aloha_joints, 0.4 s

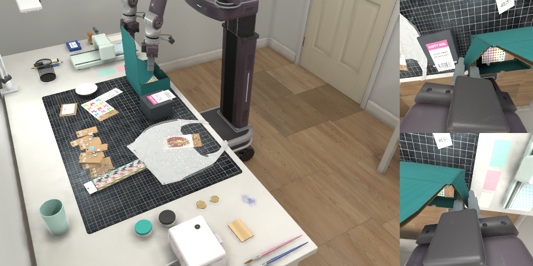R joints -18 47 23 86 0 16 0, 494 -46 185, 14 5 -99, 31 -95 0, 13. L joints 7 39 33 85 14 15 -38, 490 228 187, 15 -4 -99, -31 -95 0, 14. Torso joints 836. Base. Camera 970 1635 1011, -36 -68 -64, -88 47 0
[0.120, 0.681, 0.578, 1.489, 0.242, 0.256, -0.668, 0.14, -0.316, 0.818, 0.397, 1.494, 0.006, 0.283, -0.001, 0.14, 0.836, 0.000, 0.000, 0.000]

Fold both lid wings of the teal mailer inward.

[0.014, 0.687, 0.519, 1.614, 0.059, 0.144, -0.100, 0.18, -0.424, 0.813, 0.421, 1.463, -0.216, 0.300, 0.603, 0.18, 0.836, 0.000, 0.000, 0.000]
